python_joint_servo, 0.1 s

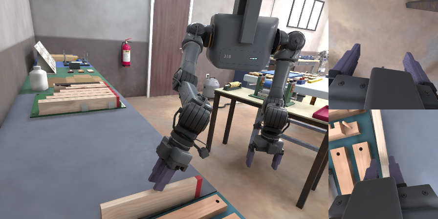R joints 49 9 -23 46 22 -80 48, 719 -355 105, 24 -41 -88, -86 -51 0, 25. L joints 11 -6 -23 91 -3 -104 27, 460 53 26, 0 0 -100, 0 -100 0, 94. Torso joints 542. Base. Camera 1155 -330 489, -93 -4 -35, -7 99 7
right.servo_j([0.853, 0.161, -0.395, 0.797, 0.386, -1.401, 0.842])
right.gripper.move(0.025)
left.servo_j([0.197, -0.099, -0.403, 1.595, -0.053, -1.815, 0.466])
left.gripper.move(0.094)
torso.move(0.542)
base.move(0.000, 0.000, 0.000)

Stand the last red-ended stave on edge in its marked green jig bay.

right.servo_j([0.853, 0.157, -0.389, 0.780, 0.381, -1.385, 0.844])
